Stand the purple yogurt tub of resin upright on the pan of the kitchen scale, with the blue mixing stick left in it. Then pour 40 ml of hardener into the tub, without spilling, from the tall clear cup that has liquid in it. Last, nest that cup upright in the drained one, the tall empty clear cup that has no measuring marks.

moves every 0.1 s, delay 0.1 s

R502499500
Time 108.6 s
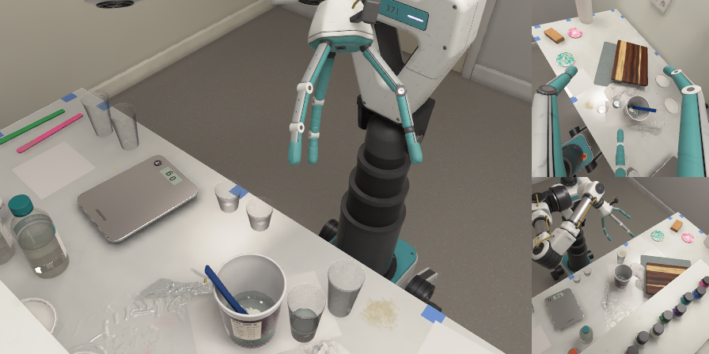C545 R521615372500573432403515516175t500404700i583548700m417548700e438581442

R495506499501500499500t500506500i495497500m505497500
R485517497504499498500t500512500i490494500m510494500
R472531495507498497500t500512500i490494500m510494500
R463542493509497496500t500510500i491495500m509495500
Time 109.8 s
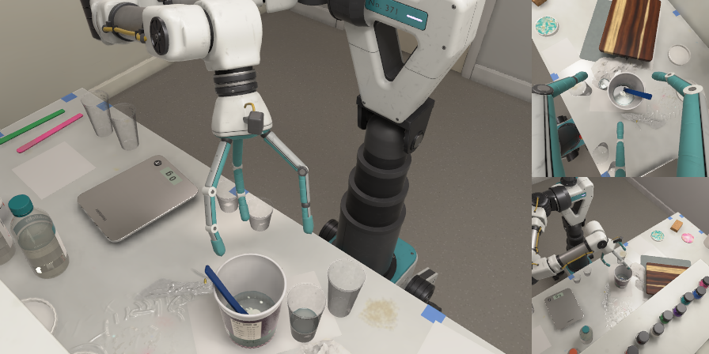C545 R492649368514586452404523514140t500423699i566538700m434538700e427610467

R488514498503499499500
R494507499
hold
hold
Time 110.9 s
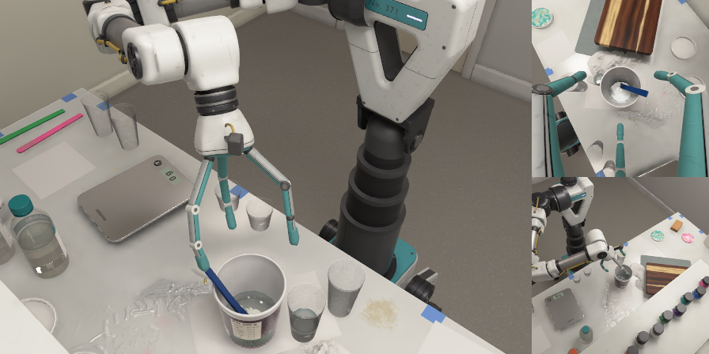C545 R487654367515588455404524514143t500422699i568539699m432539699e427613470

R502501499
R503513496
R504528492
R505540488
R506545487
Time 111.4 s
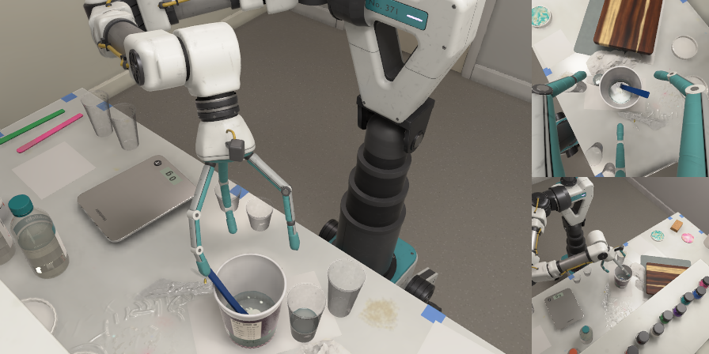C545 R488660366515588455404524514143t500422699i568539699m432539699e428617469

R506541488
R505536490
R504527492
R504520494
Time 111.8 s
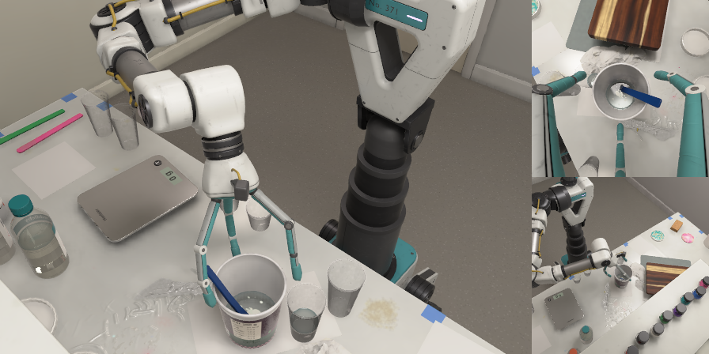C545 R489673362515588455404524514143t500422699i568539699m432539699e430623467

R503512497
R502505498
hold
hold
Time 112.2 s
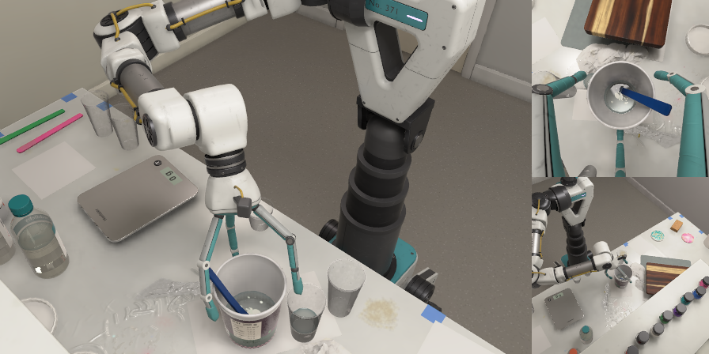C545 R489677360515588455404524514143t500422699i568539699m432539699e431625467

hold
Rt500506500i494497500m505497500
Rt500512500i490494500m510494500
Rt500512500i489494500m511494500
Rt500512500i489494500m511494500
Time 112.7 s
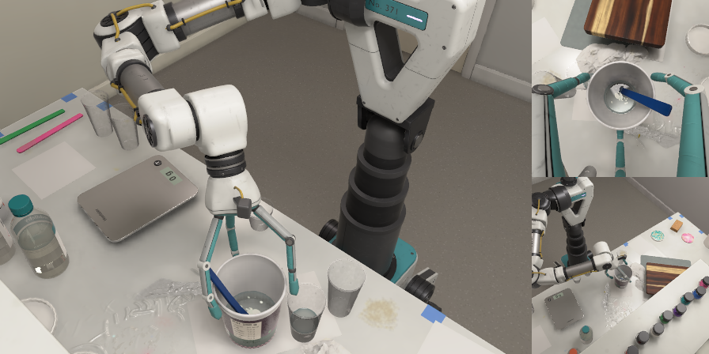C545 R489677360515588455404524514121t500433699i558533699m442533699e431625467

Rt500512500i489494500m511494500
Rt500512500i489494500m502499500
Rt500503500i495497500m506497500
Rt500506500i489492500m513492500
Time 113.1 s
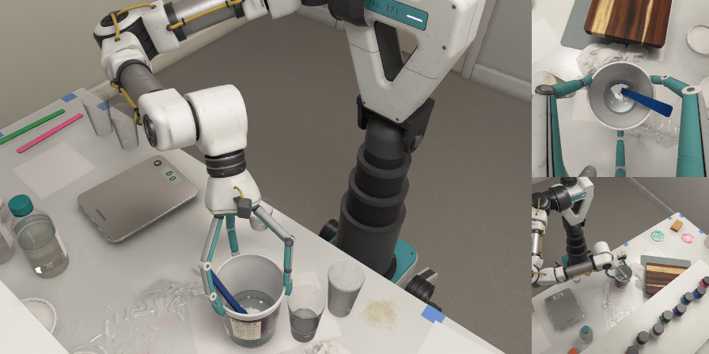C545 R490677360515588455404524514111t500440699i553532699m445532699e431625467

Rt500511500i482488500m520488500
Rt500512500i482489500
Rt500513500i482490500m518490500
hold
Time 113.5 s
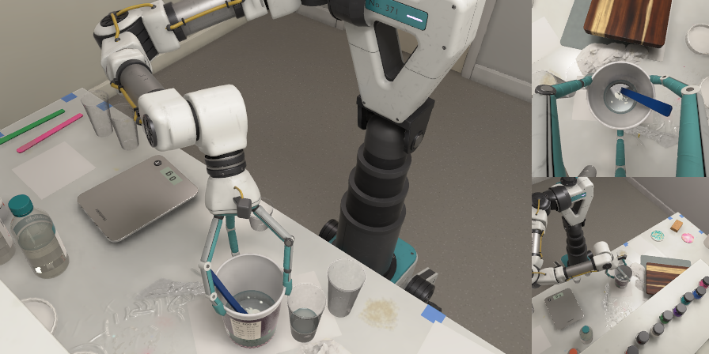C545 R489677360515588455404524514109t500440699i553531699m447531699e431625467

Rt500512500
hold
hold
R499484501e497489502
R495469503500501500500
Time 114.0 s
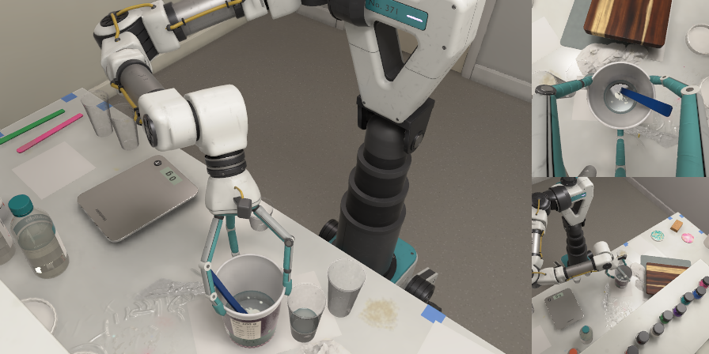C545 R489677360515588455404524514108t500440699i552531699m447531699e430624467

R486458512500505500500
R477458524500510500500
R468470537500516500500
R462482546500521500500
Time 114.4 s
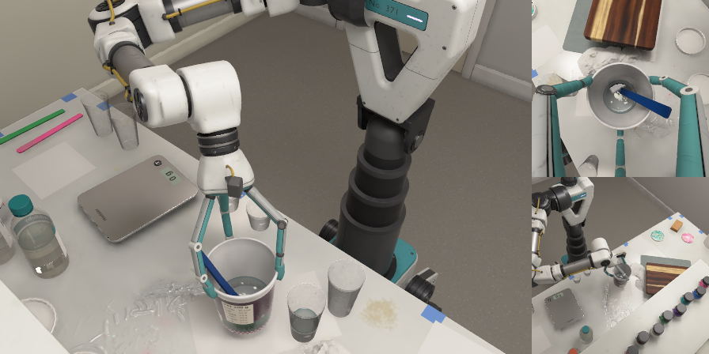C545 R485667363513588455405524518107t500441699i551530700m446531699e428618470

R458491551500523500500
R457495553500524500500
R457496553500524500500
R457497553501524501500
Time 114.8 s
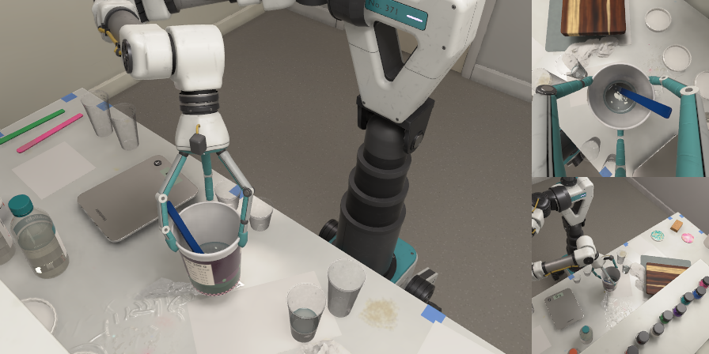C545 R469663382500588452414524544107t500441699i551531700m447531699e427614495

R457496552501524501500
R457496552501524500500
R457496552500525500500
R457496553500525500500
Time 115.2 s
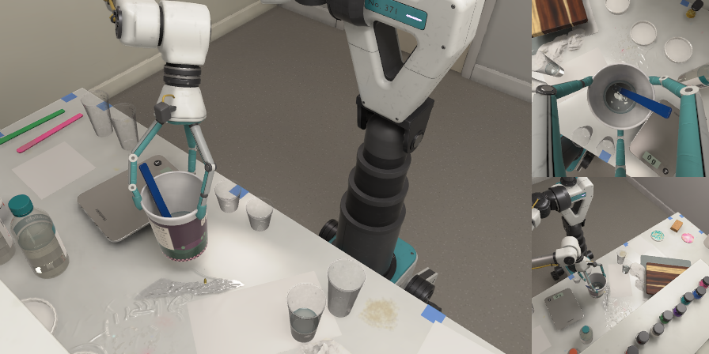C545 R456662397489588454427524563107t500441699i551531700m447531699e429611511

R458496552501525501500
R457495551501524501500
R458496550501523501500
R459498548500523500500
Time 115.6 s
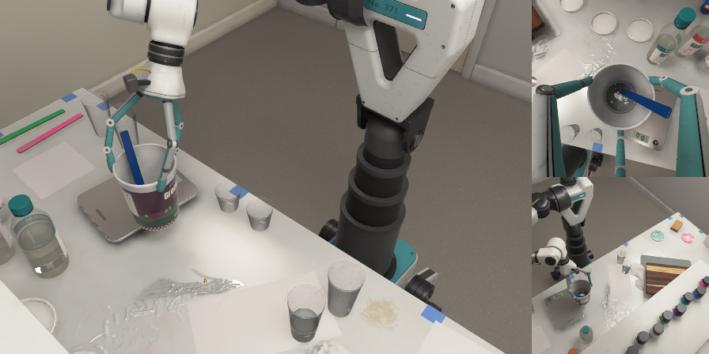C545 R440662415476588459447524582107t500441699i551530700m447531699e436605530

R465503542500520500500
R471510534500517500500
R482516523501511501500
R491518513
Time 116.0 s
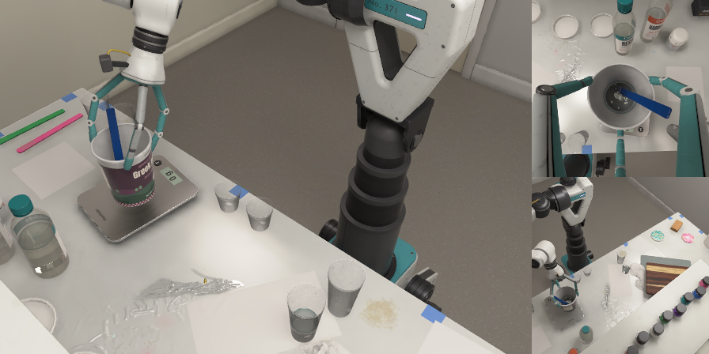C545 R426664431467588466470524592107t500441699i551530700m447531699e445600544

R497513505
R500506501500501500500
R501501500
hold
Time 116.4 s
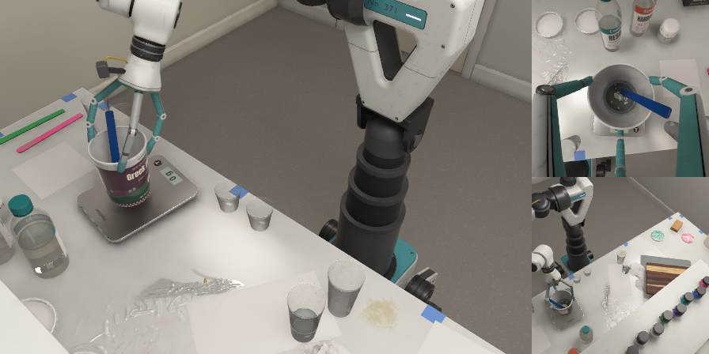C545 R424668433465588468473523593107t500441699i551530700m447531699e445600545

hold
hold
R500502498503500498500
R499506496505500496500
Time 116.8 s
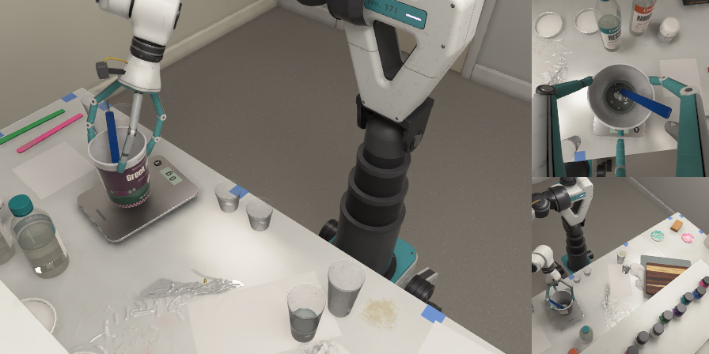C545 R424669433465588468473524593107t500441699i551530700m447531699e445600545

R499509496
R500509498
R502505500501500499500
hold
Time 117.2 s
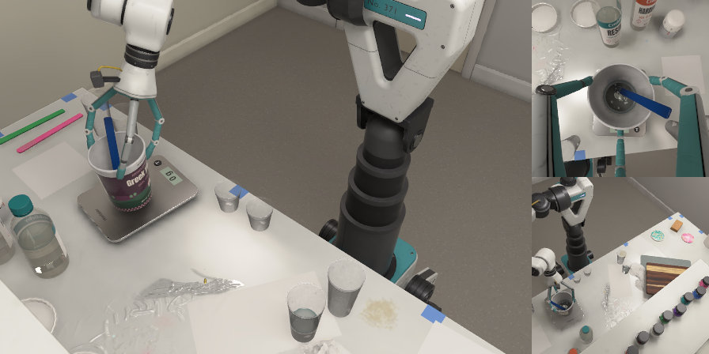C545 R423672433469591472474521594107t500441699i551530700m447531699e443602542

hold
hold
R501500500t500505500i492495500m509494500
Rt500501500i500500501m499500500
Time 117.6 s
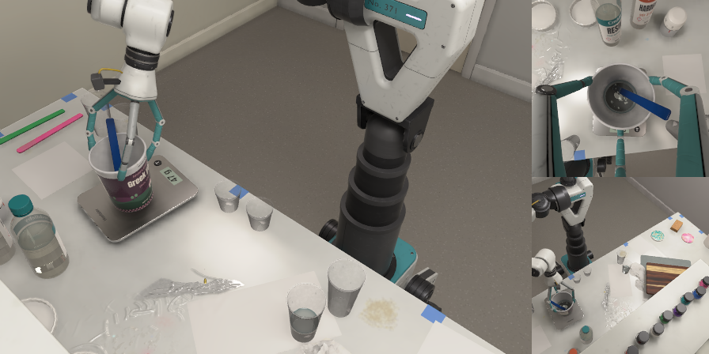C545 R424672433469591472474520594107t500441699i551530700m447531700e443602542

Rt500499500i501500500m499501500
Rt500499500i501501500m499501500
Rt500498500i501501500m499501500
Rt500497500i502501500m498501500
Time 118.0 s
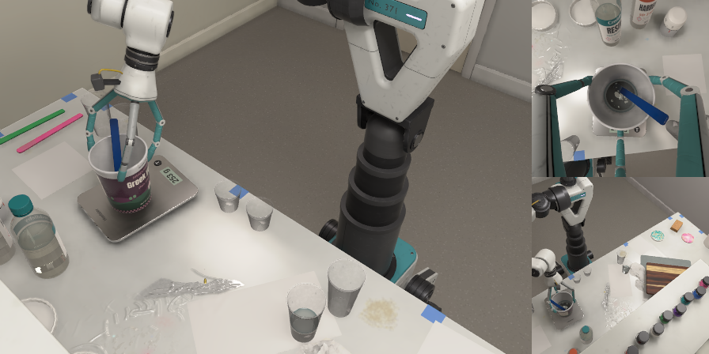C545 R423673433469591472474520594111t500439699i553532700m445532699e443602542

Rt500491500i507503500m494504500
Rm494503500
Rt500496500m498501500
hold
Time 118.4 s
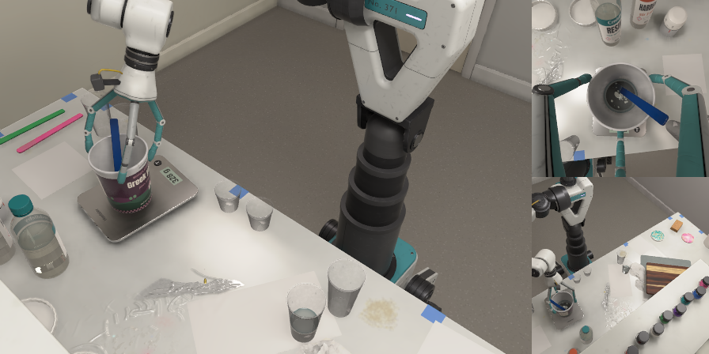C545 R423673433469591472474520594126t500431699i559535700m439536700e443602542

R503490501
R507475504
R511460506
R516451507500499501500
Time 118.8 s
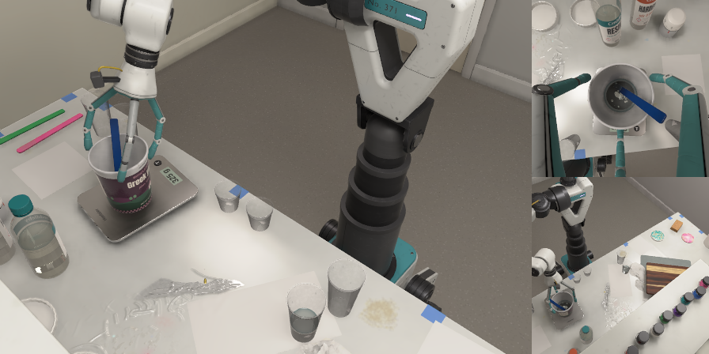C545 R424669433469591472474521594126t500431699i559535700m440535700e443601543

R525453499501496502500
R537464485503492503500e485500478
R547479471504488504500e474508455
R553494460505486506500e466513438
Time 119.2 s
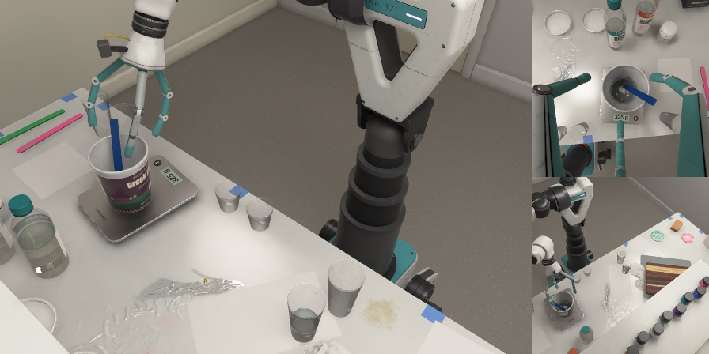C545 R431656433469590471470519593126t500431699i560535700m440535700e442600541

R556503455506485507500e465516423
R556507453506484507500e469516414
R557509453505484507500e477515408
R557510454505484506500e485514407
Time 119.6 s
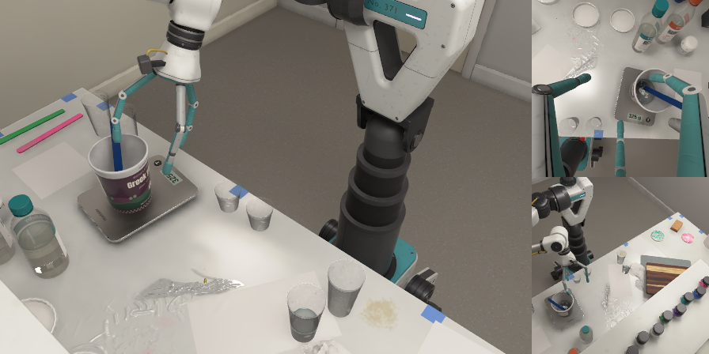C545 R450656417467590472452510587126t500431699i560535700m440535700e428606508

R557509453505484506500e492504405
R557509453505484506500e500488406
R557509453505484507500e507471407
R557509454505484507500e515465410
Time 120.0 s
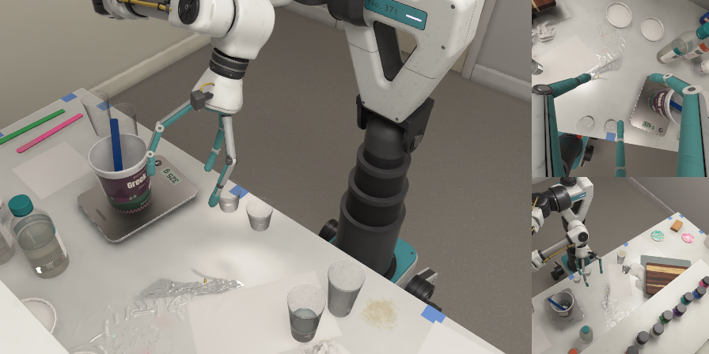C545 R468659401466589471436501577126t500431699i560535700m440535700e426604474

R557510454505484507500e522462413
R556510454505484506500e530472418
R556510454505484506500
R556509454505484506500
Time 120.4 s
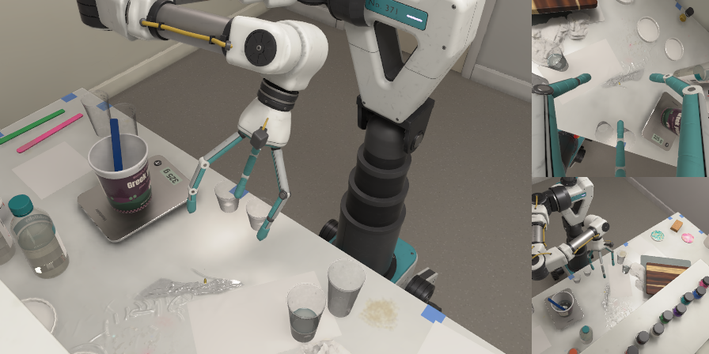C545 R486663385464588470424491564126t500431699i560535700m440535700e435594444

R555509455505484506500
R554509456505484506500e546485441
R549509460504486506500e544483450
R543507465503488505500e539486460
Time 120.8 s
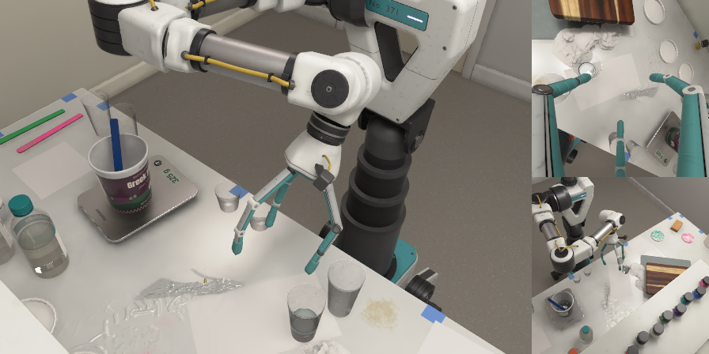C545 R503666370463588470415481549126t500431699i560535700m440535700e450590422

R535506472503490504500
R527504478502492502500
R518502485501494501500
hold
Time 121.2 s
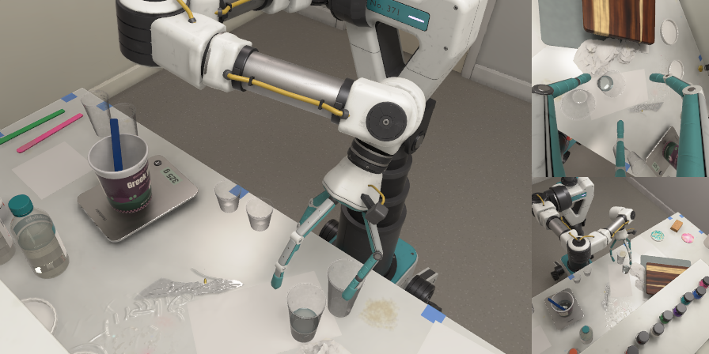C545 R514668360463587469411476538126t500431699i560535700m440535700e459589413

R505500497
hold
hold
hold
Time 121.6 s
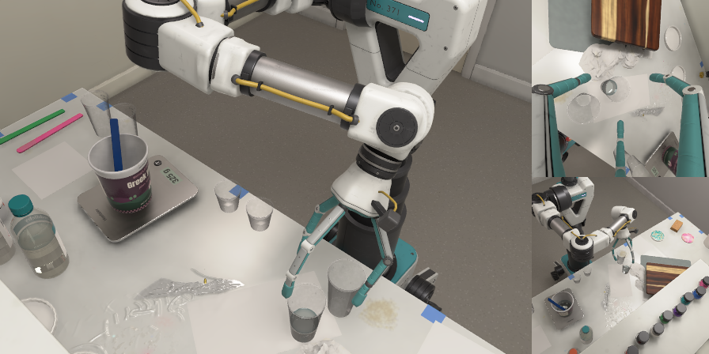C545 R516669359464587468410476536126t500431699i560535700m440535700e460589412

R499510498t500504500i499499499m502498500
R496521496t500509500i494496499m507496500
R494529494t500513500i490494500m510494500
R494530494t500513500i489493500m510494500
R495527495t500506500i490494500m510494500
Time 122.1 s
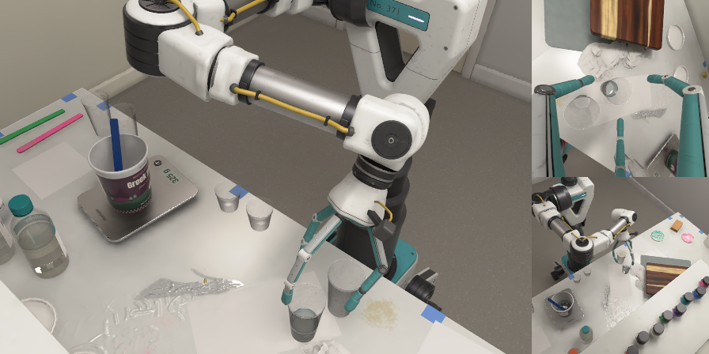C545 R514675358464587468410476536105t500443699i552530699m448530699e459594412

R496523496t500505500i496497500m504498500
R497518497t500502500
R498513497t500507500i494497500m506497500
R500508498t500501500i498500500m502499500
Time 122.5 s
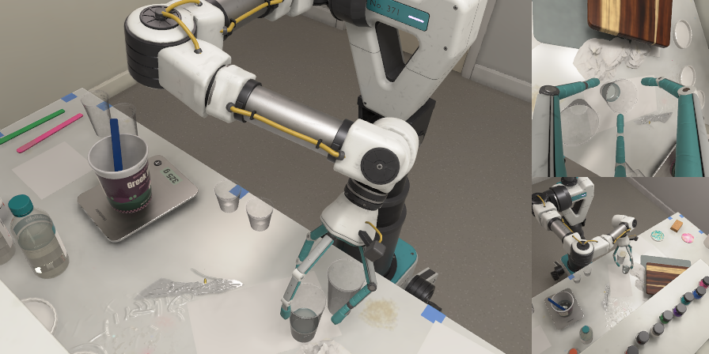C545 R512683356464587468410476536091t500449699i545526699m454526699e459598412

Rt500499500
Ri502501500
hold
R501499500
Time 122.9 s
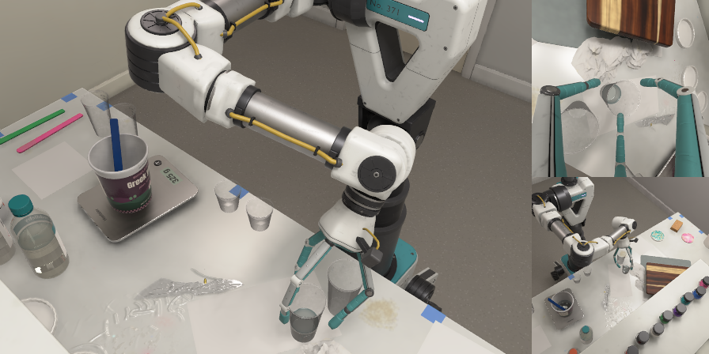C545 R512685356464587468410476536088t500450699i543525699m457525699e459598412

hold
Rt500506500i495497500m505497500
Rt500511500i490494500m510494500
Rt500512500i490494500m510494500
Rt500512500i490494500m510494500
Rt500512500i490494500m510494500
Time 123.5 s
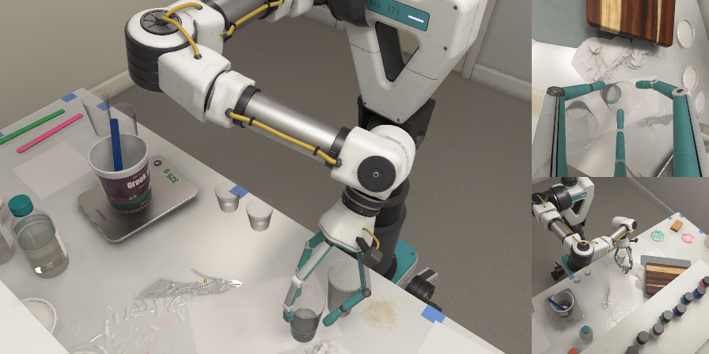C545 R512685356464587468410476536061t500464699i532519699m468519700e459598412

Rt500512500i490494500m510494500
Rt500502499i496498499m505497499
Rt500505498i491494497m510493497
hold
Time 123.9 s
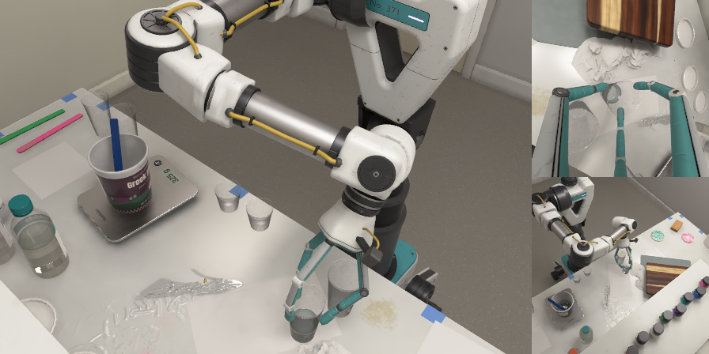C545 R512685356464587468410476536057t500466699i530517700m469518700e459598412

Ri492496498m509495497
Rt500507499
hold
hold
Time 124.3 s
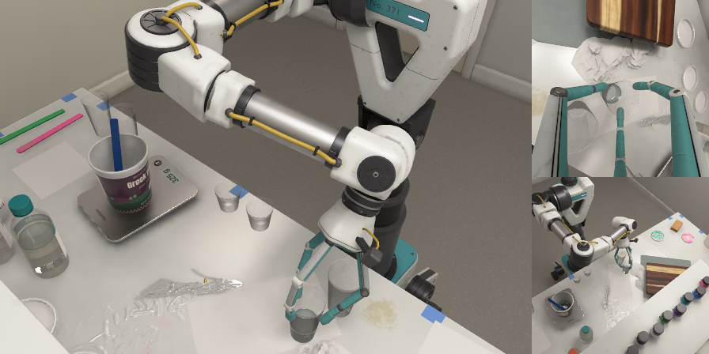C545 R512685356464587468410476536056t500466699i530517699m469518699e459598412

R500484501
R497469504
R487460513498501498500
R475461523497502495500
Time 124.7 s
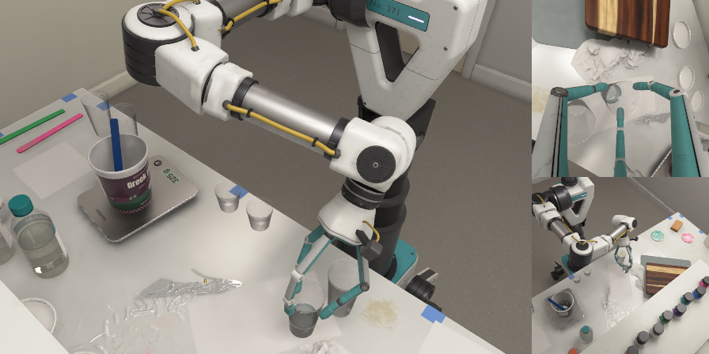C545 R511677357464587467410477537056t500466699i529517699m469518699e457594415

R462469534495503492500
R453475541495504491500
R450481545494504490500
R449482546494504490500
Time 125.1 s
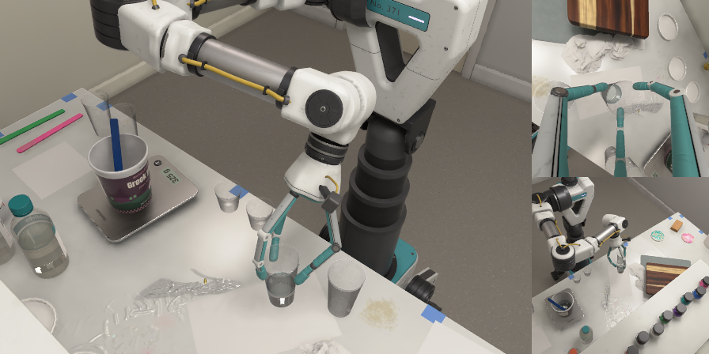C545 R497669369471588463410488541056t500466699i529517699m469518699e440590436

R449483545494504490500
R449483545494504490500
R449483545494504490500m509494499
R450483545494504490500e485505621
